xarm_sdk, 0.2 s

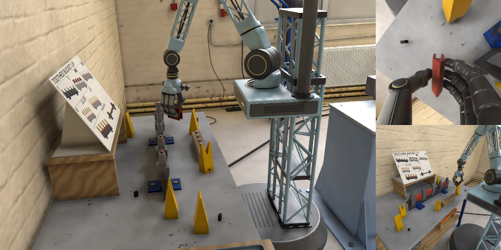R 480 -135 81, 1 0 -100, 65 76 0, 21, tips 0 -24 175, 30 20 178, 0 20 178, -30 20 178. Camera 425 1503 660, -1 -93 -37, -100 2 -4
arm.set_servo_cartesian([480.4, -134.5, 81.3, 179.8, 0.2, 139.6])
arm.set_gripper_position(116)
arm.move_thumb(0.0, -23.9, 175.4)
arm.move_index(30.3, 20.5, 178.2)
arm.move_middle(0.0, 20.1, 178.3)
arm.move_ring(-30.3, 19.9, 178.1)

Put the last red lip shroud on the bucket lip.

arm.set_servo_cartesian([488.0, -106.4, 133.6, 179.7, 0.2, 133.7])
arm.set_gripper_position(33)
arm.move_thumb(0.0, 2.8, 163.6)
arm.move_index(30.3, 5.6, 172.9)
arm.move_middle(0.0, 4.3, 172.9)
arm.move_ring(-30.3, 4.1, 172.2)
